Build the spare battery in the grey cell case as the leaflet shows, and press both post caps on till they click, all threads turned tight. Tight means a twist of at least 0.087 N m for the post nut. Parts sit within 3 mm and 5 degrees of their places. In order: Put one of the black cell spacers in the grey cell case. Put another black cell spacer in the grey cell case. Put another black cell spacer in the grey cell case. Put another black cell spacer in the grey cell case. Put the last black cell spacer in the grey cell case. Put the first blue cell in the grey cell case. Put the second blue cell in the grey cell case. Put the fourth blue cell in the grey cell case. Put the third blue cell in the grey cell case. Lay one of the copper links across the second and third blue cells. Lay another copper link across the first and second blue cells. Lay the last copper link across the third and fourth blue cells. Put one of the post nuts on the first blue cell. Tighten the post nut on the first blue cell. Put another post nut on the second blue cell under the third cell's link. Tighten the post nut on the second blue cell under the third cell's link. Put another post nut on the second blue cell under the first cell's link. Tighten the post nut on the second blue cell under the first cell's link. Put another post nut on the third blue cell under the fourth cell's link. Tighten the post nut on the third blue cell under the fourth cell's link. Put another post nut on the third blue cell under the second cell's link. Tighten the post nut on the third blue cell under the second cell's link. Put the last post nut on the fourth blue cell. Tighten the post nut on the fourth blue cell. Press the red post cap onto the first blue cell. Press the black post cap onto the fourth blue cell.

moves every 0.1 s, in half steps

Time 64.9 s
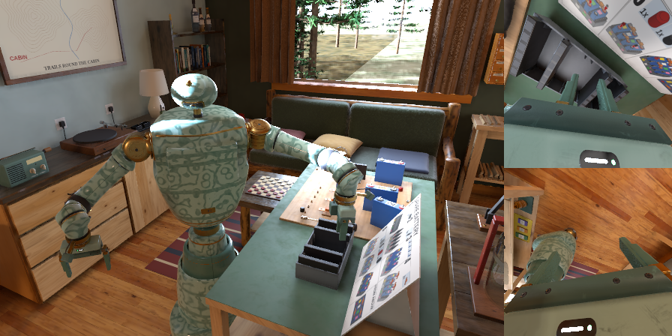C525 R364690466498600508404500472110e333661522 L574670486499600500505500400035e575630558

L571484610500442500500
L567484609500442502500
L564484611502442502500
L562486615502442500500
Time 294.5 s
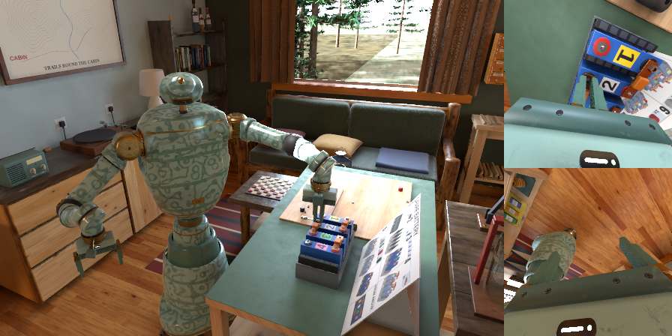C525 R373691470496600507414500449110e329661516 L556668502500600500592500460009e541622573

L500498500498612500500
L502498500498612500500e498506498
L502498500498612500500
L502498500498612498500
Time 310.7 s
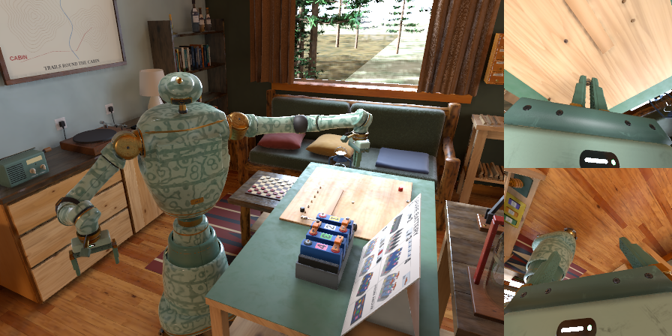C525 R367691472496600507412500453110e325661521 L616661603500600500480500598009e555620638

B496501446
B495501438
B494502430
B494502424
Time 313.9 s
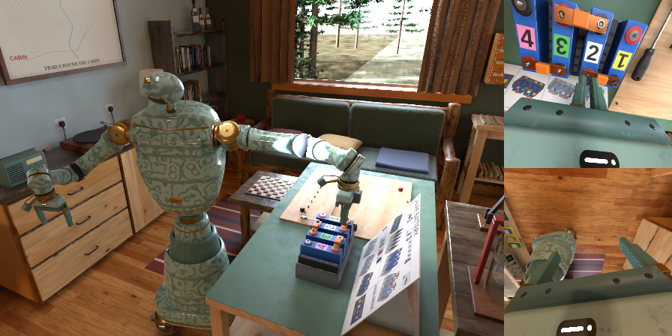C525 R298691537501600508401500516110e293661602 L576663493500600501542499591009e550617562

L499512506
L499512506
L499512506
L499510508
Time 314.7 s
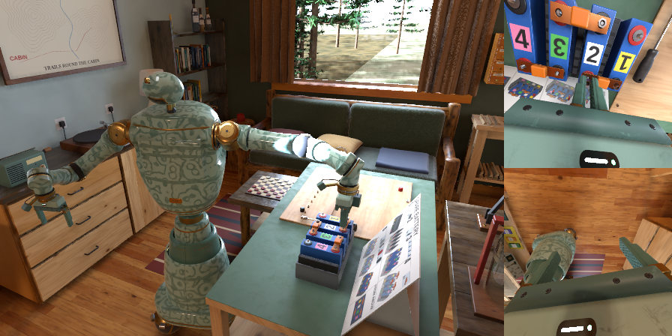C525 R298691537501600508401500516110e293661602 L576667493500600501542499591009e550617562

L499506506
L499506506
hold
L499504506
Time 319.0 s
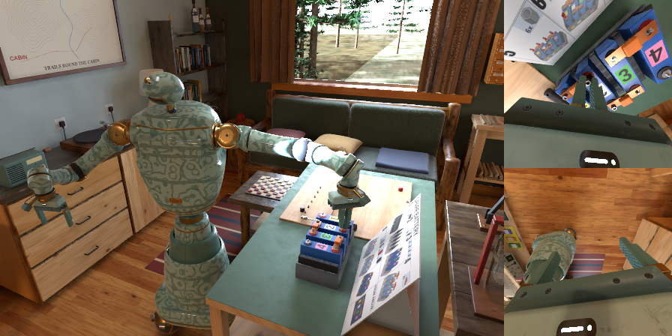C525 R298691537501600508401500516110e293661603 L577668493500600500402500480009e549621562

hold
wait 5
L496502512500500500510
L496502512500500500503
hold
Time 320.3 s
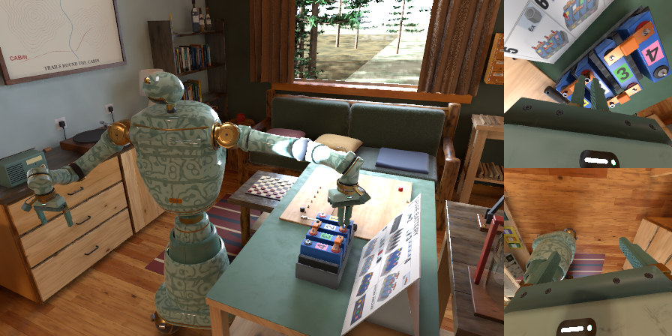C525 R298691537501600508401500516110e293661602 L576665493500600500404500473012e549621562

L498502512498398500500
L498502512500388500500
L499502510500388502500
L499504508500390502500
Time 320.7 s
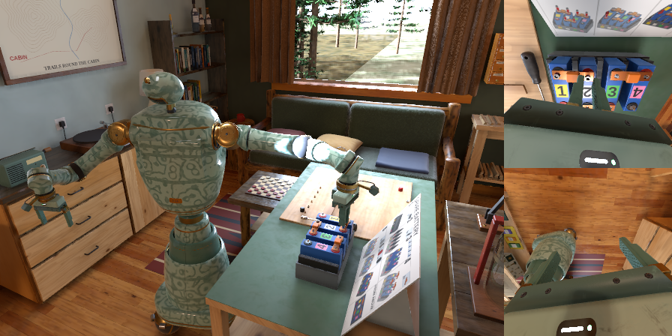C525 R298691537501600508401500516110e293661602 L576665493500600499449500414016e550618563

L499504510500390500500
L497502510500390500500
L499502510498388500500
L499502508498388500500
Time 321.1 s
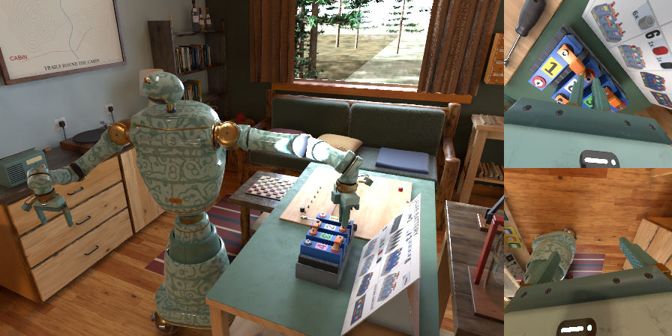C525 R298691537501600508401500516110e293661602 L576665493501600500526499404016e550617563

L499504508500388500500
L499504508500390502500
L499502508500390502500
L499502508500390500500
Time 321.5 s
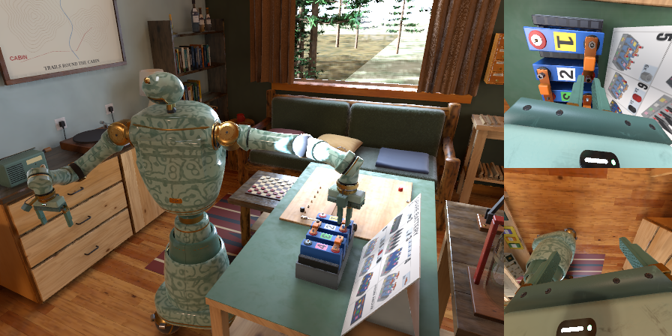C525 R298691537501600508401500516110e293661602 L576665493501600501588500453016e550617563

L497502508500390500500
L499502506500388500500
L499502506500388500500
L499504508498390502500
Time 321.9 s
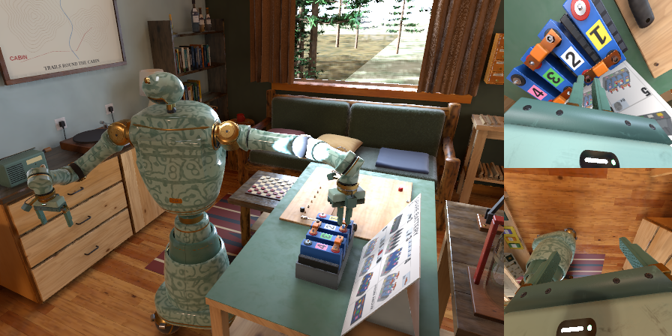C525 R298691537501600508401500516110e293661603 L576665493501600502595499531016e549618562

L499502508498390502500
L499502508500388500500
L498502504500388500500
L499504504500390500500
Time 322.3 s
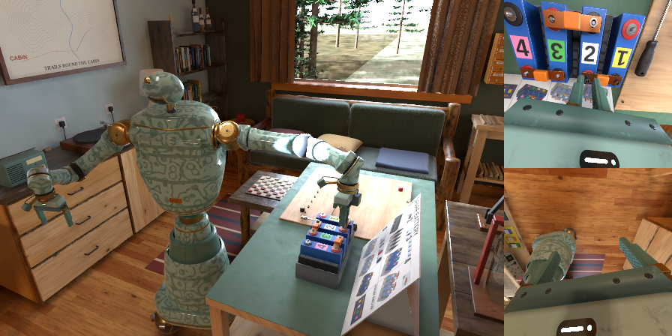C525 R298691537501600508401500516110e293661603 L576665493500600502544499590016e550617562

L499502506498392502500
L499502506498390502500
L499500506500388500500
L497502506500390500500
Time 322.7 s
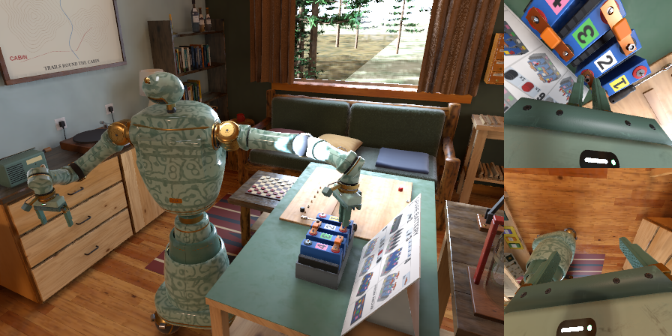C525 R298691537501600508401500516110e293661602 L576665493499600500466499594016e550617563

L497508506500414500500
L499514506500450500500
L499516506500480500500
hold
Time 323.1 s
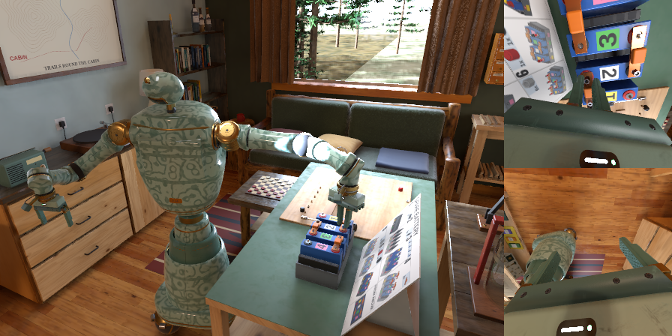C525 R298691537501600508401500516110e293661602 L576667493499600501430499572016e550616563

hold
L499500506498500500484
hold
L497502506
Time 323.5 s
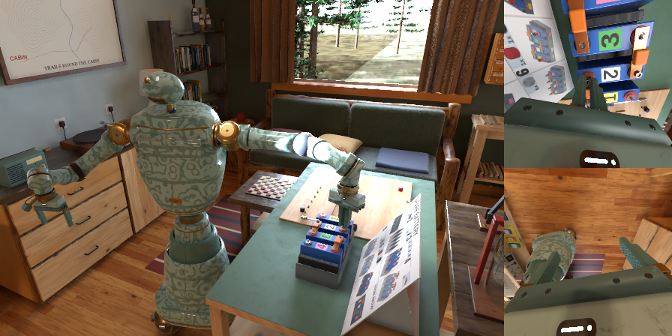C525 R298691536501600508401500516110e293661602 L577667493499600500430500571009e550616564

hold
hold
L495502505500528502500
L495502507500572502500
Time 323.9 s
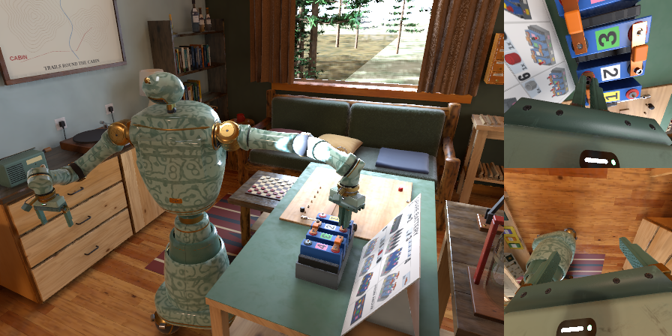C525 R298691537501600508401500516110e293661602 L577667493499600500440500580009e550616563

L495502507500604500500
L495502507502612500500
L495502507502614500500
L497502508500612500500
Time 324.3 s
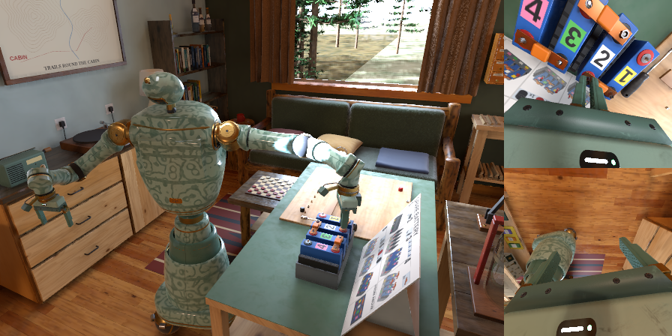C525 R298691536501600508401500516110e293661603 L576667493500600501516499599009e550617563

L497502508500614500500
L497502508502614500500
L497502508502614500500
L497502508500614500500
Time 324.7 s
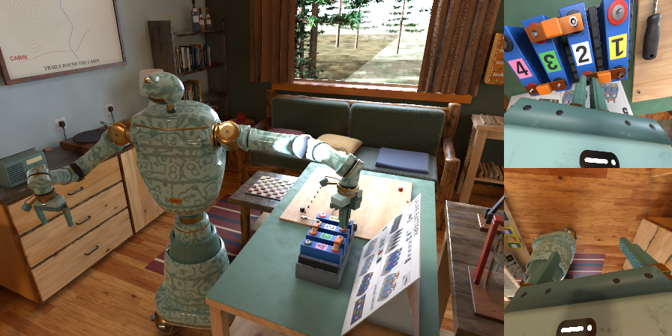C525 R298691536501600508401500516110e293661603 L576668493500600501583499556009e550618562

L497502508500614500500
L497502508500612500500
L497502508500612500500
L497502508500612500500
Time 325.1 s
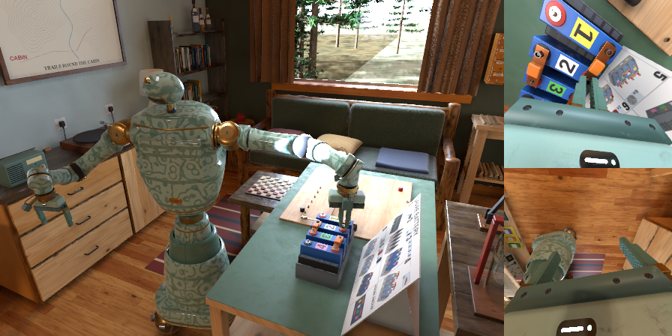C525 R298691537501600508401500516110e293661602 L577668493501600501598499479009e550618563

L497502508500614500500
L497502508500614500500
L497502510500616500500
L495502509500614500500
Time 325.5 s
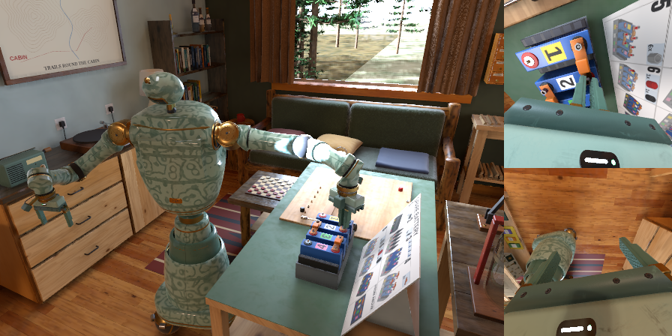C525 R298691537501600508401500516110e293661602 L577668493501600500551500414009e550618563

L495502509500612500500
L495502509500612500500
L495502509500614500500
L495502509500614500500e496514487
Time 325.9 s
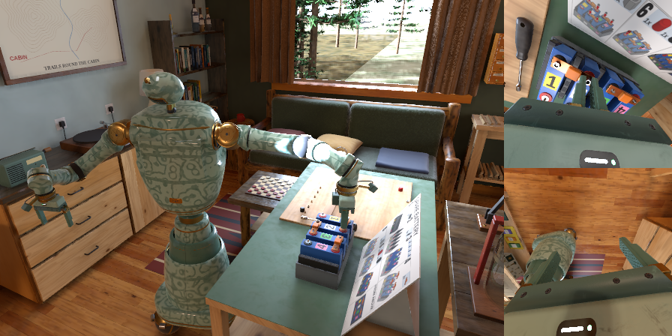C525 R298691537501600508401500516110e293661602 L577668493501600500473500404009e550618563

L495502509500616502500
L495502509500614502500
L495502509500614500500
L495502511500612500500
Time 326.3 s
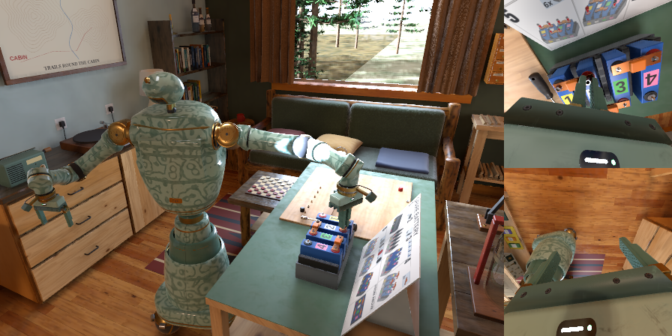C525 R298691537501600508401500516110e293661603 L577668493501600499412500453009e550618563

L495502511500586502500
L495502511500542502510
L495502511500512502503
hold
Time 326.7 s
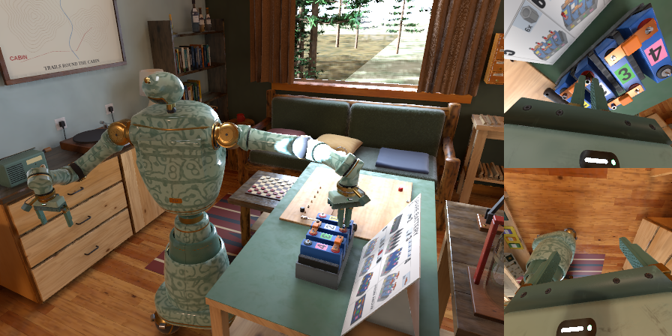C525 R298691537501600508401500516110e293661603 L576668493499600499402499480012e550619563

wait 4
L497502510
L497496510
L497490510500492500500
L497492510500454500500
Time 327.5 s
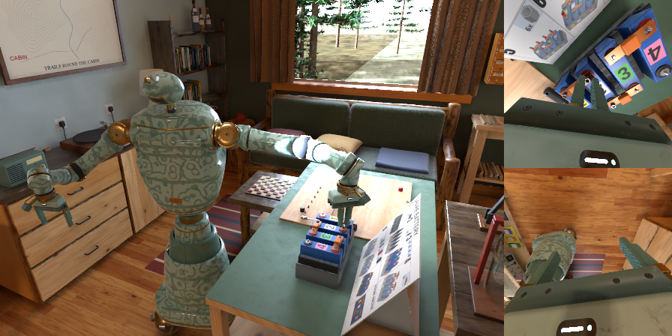C525 R298691537501600508401500516110e293661603 L576667493499600500402499478012e550619563

L499498510500414500504
L499502510500394500500
L499502508498390500500
L499502508498390500500
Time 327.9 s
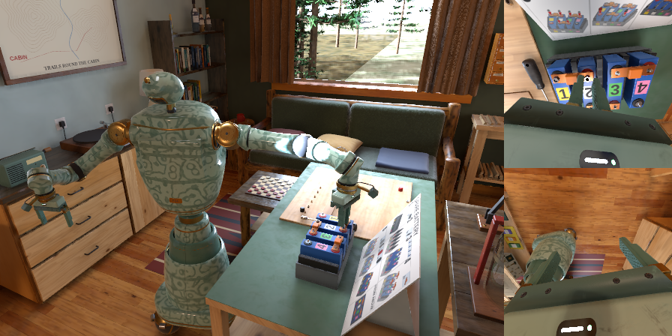C525 R298691537501600508401500516110e293661603 L576666493500600499439500421016e550617564

L499502510500390500500
L499504510500388500500
L499504508500388500500
L501502508500390500500
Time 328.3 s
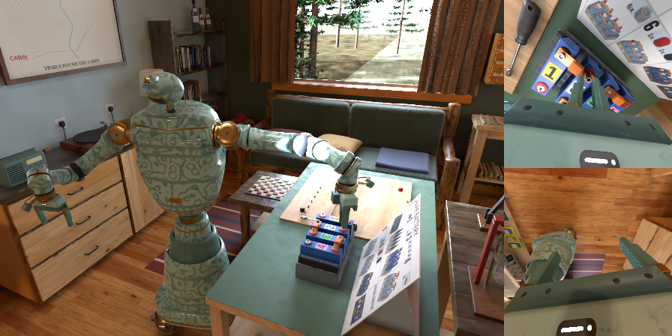C525 R298691537501600508401500516110e293661603 L576666493501600500515500401016e550617564

L499502508500390502500
L499504508500388502500
L499504508500390500500
L499502508500390500500
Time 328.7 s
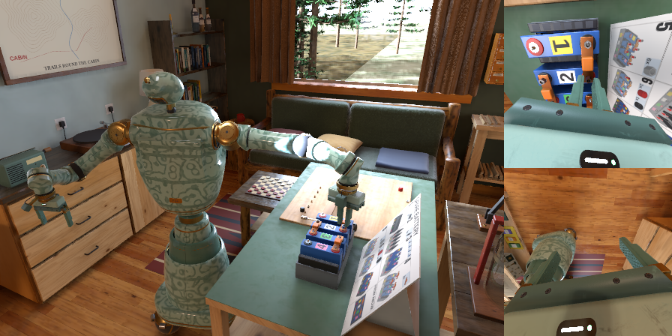C525 R298691537501600508401500516110e293661603 L576666493501600501582500443016e550617563

L497502506498392500500
L499502506500390500500
L499502506500390500500
L499502506500390502500
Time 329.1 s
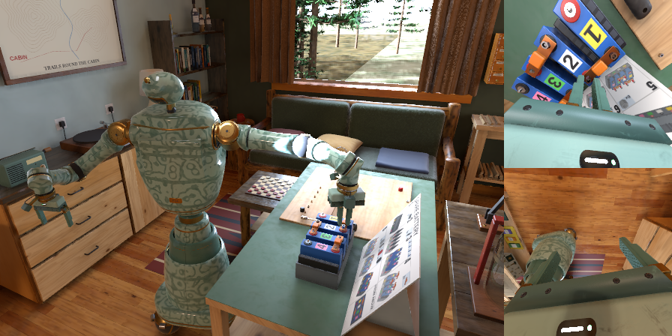C525 R298691537501600508401500516110e293661603 L576666493501600502598499518016e550617562

L499502508498388500500
L499502508498390500500
L499502508500390500500
L498502504500390502500
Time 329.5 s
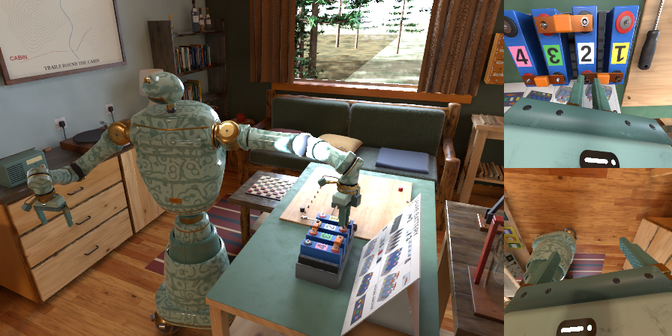C525 R298691537501600508401500516110e293661603 L576666493500600501556499583016e550617563

L498504504500388502500
L499502506500390500500
L499500506498388500500
L499502506498390500500
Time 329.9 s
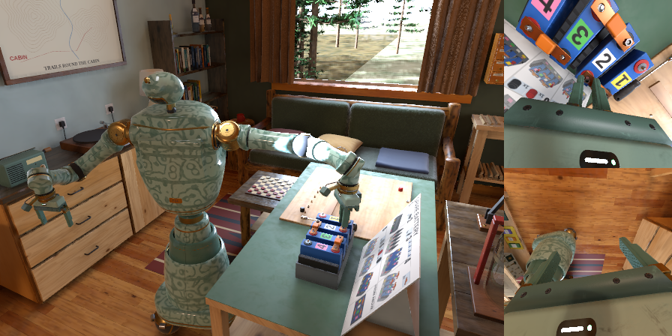C525 R298691537501600508401500516110e293661603 L576666493499600501478499597016e550616563

L499504506500396502500
L499510504500428502500
L499516504500464500500
L499514506
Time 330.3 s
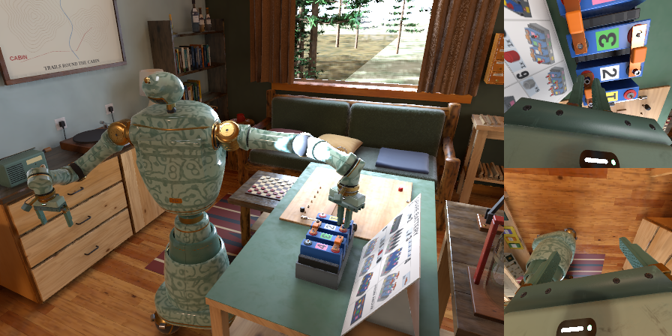C525 R298691537501600508401500516110e293661603 L576667493499600500431499572016e550616563

hold
L497502506498500500500
L498502504498500500484
hold
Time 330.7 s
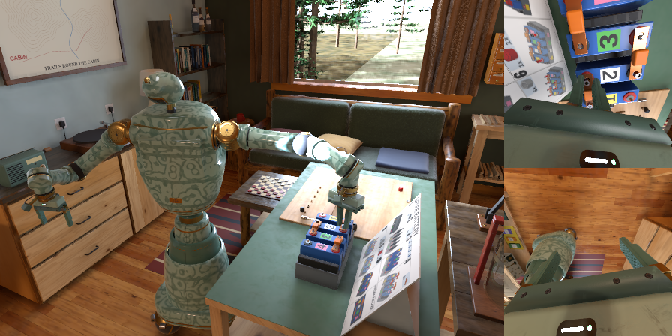C525 R298691537501600508401500516110e293661603 L576668493499600500430500571009e550616564

hold
hold
L495500507500508500500
L495500507502544500500
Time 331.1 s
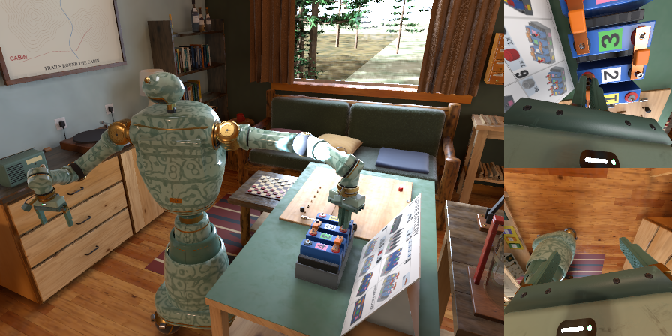C525 R298691536501600508401500516110e293661603 L577668493500600499431500573009e550616564

L495502507502586502500
L495502507500608502500
L495502507500614500500
L497502508500616500500
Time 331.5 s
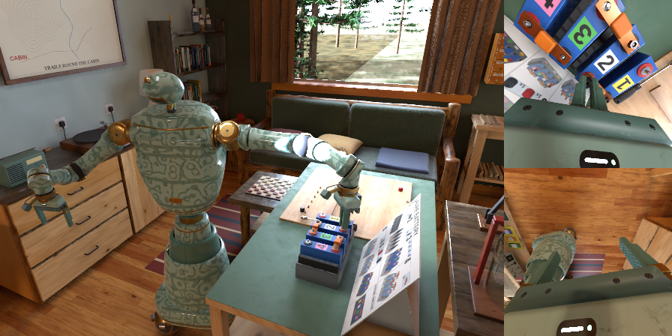C525 R298691537501600508401500516110e293661603 L576668493499600500494500600009e550617563

L497502508500612500500
L497502508500614500500
L497502508500614500500
L497502508502612500500
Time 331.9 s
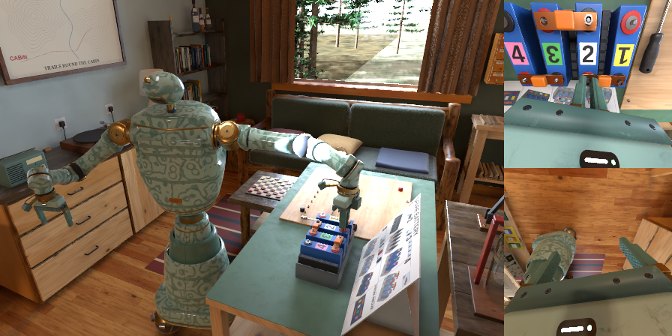C525 R298691537501600508401500516110e293661603 L576668493500600501568500574009e550617563

L497502508500614500500
L497502508500612500500
L497502508500614500500
L497502508500612500500
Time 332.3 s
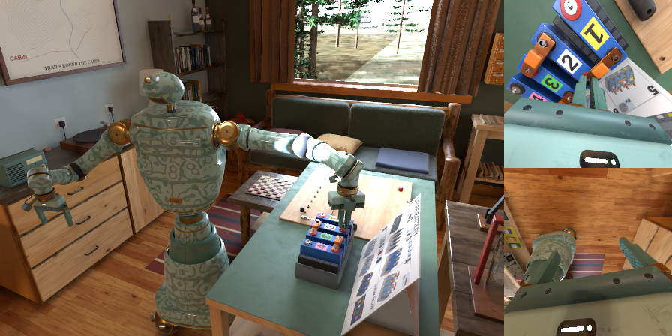C525 R298691537501600508401500516110e293661603 L577668493501600501600499501009e550618563

L497502508500614500500
L495502507500614500500
L495502507500614500500
L495502507500614500500
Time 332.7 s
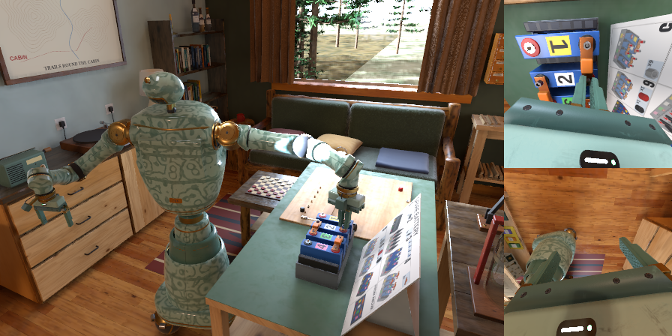C525 R298691536501600508401500516110e293661603 L577668493501600501569500428009e550618563

L495502507500612500500
L495502507500614500500
L495502509500614502500e495512489
L495502509500612502500
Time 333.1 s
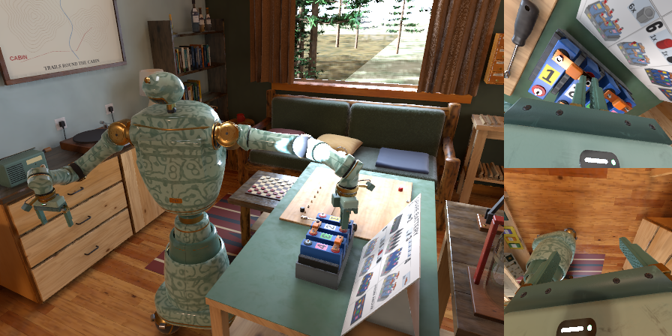C525 R298691536501600508401500516110e293661603 L577668493501600500495500400009e550617564

L495502509500614500500
L493502509500614500500
L493502509500614502500
L493502509500612502500
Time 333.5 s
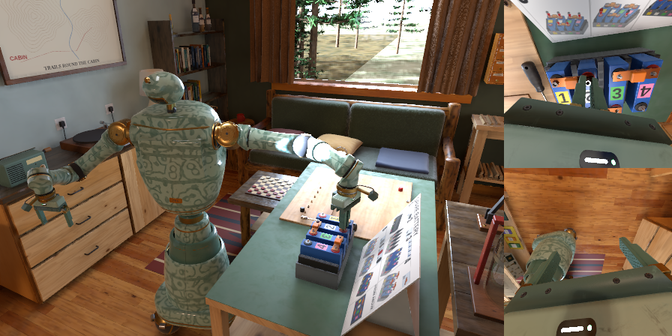C525 R298691536501600508401500516110e293661603 L577668493501600499424500435009e550618564

L495502511500606502500
L495502511500568502500
L495502511500526502510
L495502511500506500503
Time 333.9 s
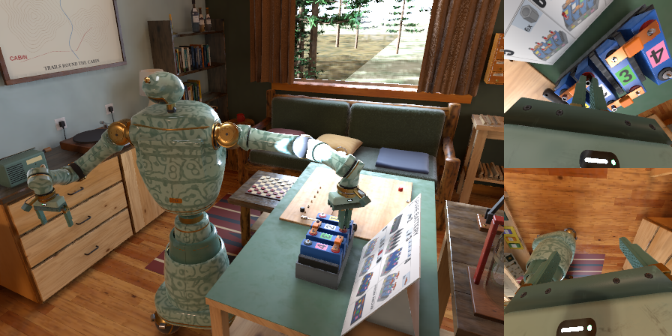C525 R298691536501600508401500516110e293661603 L576669493499600499402499479017e550618563

hold
hold
L497502510
hold
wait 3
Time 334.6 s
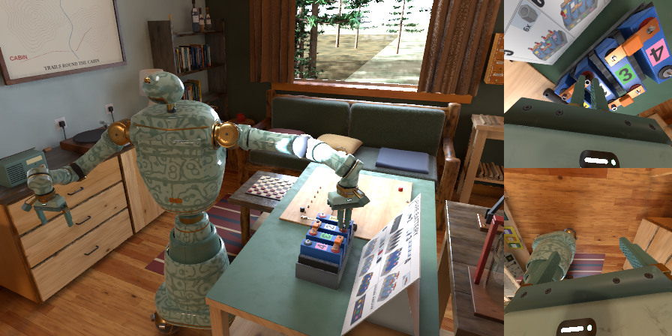C525 R298691537501600508401500516110e293661603 L576668493500600499402500480012e550618564

L497492510
L497484510500492502500
L497486510500456502500
L499496510500414500503
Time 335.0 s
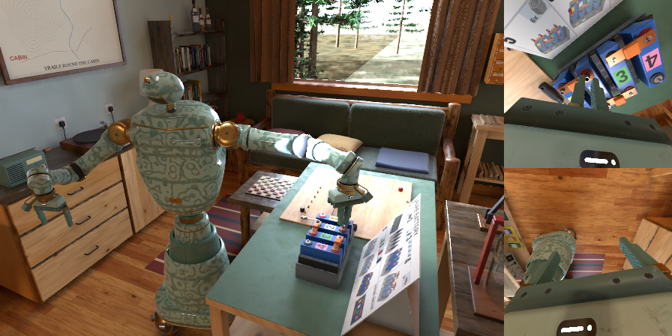C525 R298691537501600508401500516110e293661603 L576666493499600499408499460012e550618563

L501502510500394500500
L499504508500390500500
L499502508500390500500
L499502508500390500500
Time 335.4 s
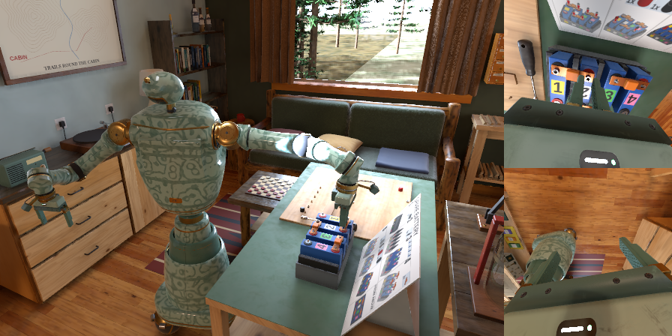C525 R298691537501600508401500516110e293661603 L576666493500600500464500407015e550617563

L499502508500390500500
L499504508498388500500
L499504508500388500500
L499502508500388500500
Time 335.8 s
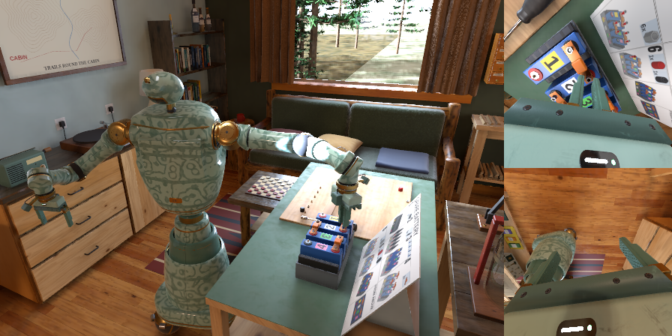C525 R298691537501600508401500516110e293661603 L576666493501600500543500410015e550616564

L497502506500390500500
L499502508500388500500
L499504508498390502500
L499504508498390502500
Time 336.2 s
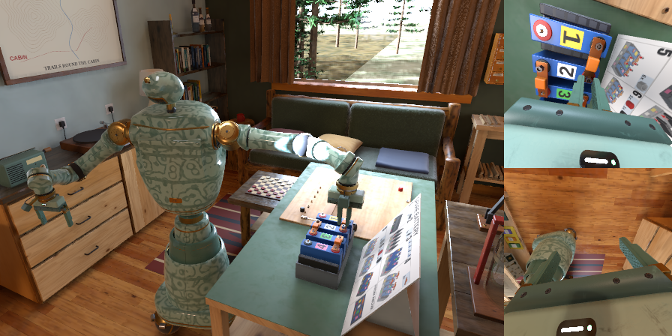C525 R298691537501600508401500516110e293661603 L576666493501600500595499469015e550617563

L499502506500390500500
L499502506500390500500
L497502506500388500500
L499502508500390502500
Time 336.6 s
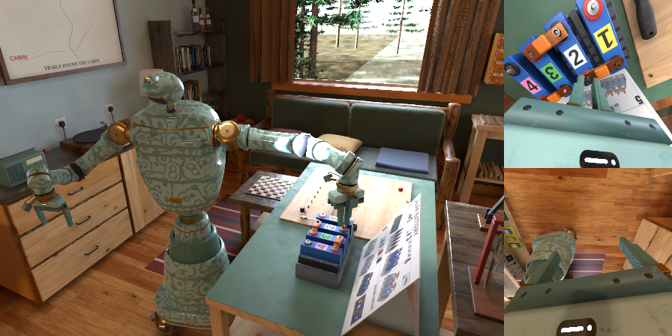C525 R298691537501600508401500516110e293661603 L576666493500600501588499547015e550617563

L499502506500390502500
L499502506500390500500
L499502506500388500500
L499502506498390500500
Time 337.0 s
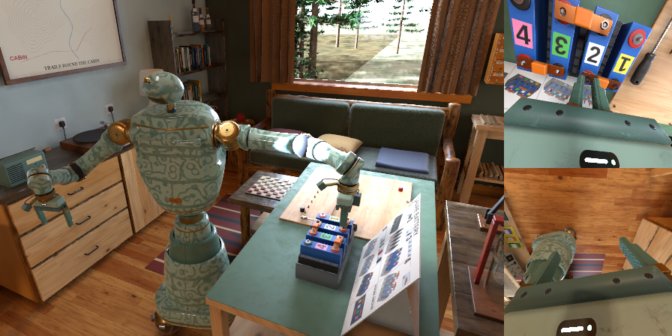C525 R298691537501600508401500516110e293661603 L576666493499600501528499596015e550617562

L499502506498390500500
L497502506500388502500
L498500504500388502500
L499504504500398500500
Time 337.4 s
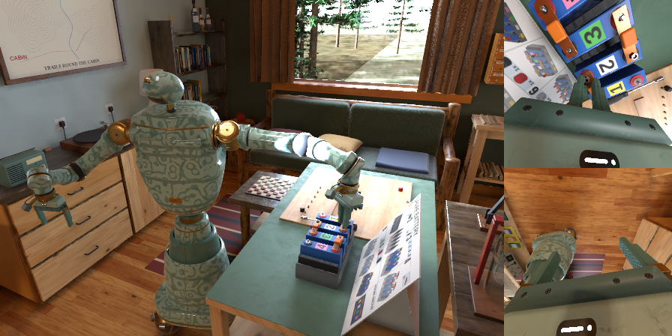C525 R298691537501600508401500516110e293661603 L576666493499600501450499587015e550616563

L499512504500426500500
L499518506498464500500
L499514506498488500500
hold
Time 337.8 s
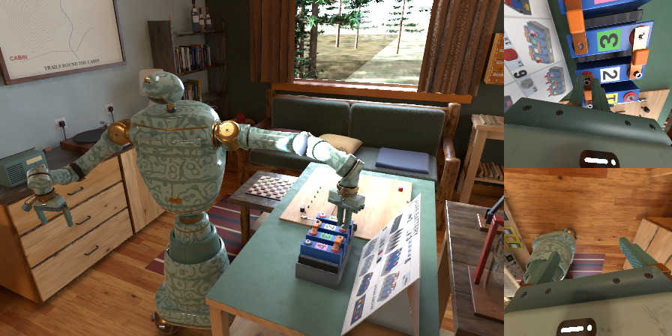C525 R298691537501600508401500516110e293661603 L576668493499600500430499571015e550616564

L499502506500500500500
L499502504500500500485
hold
hold
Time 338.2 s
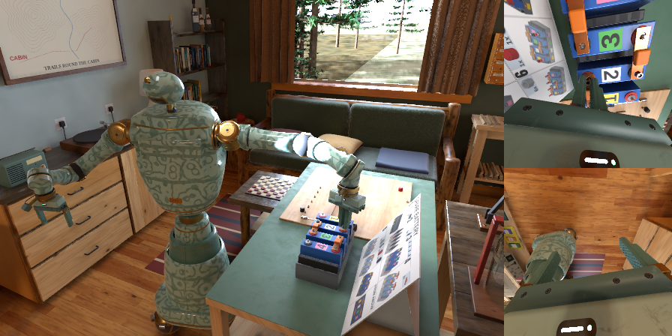C525 R298691536501600508401500516110e293661603 L577668493499600500430499571009e550616563

L495500507
L495500507500508500500
L495502507500546500500
L495502507500586500500
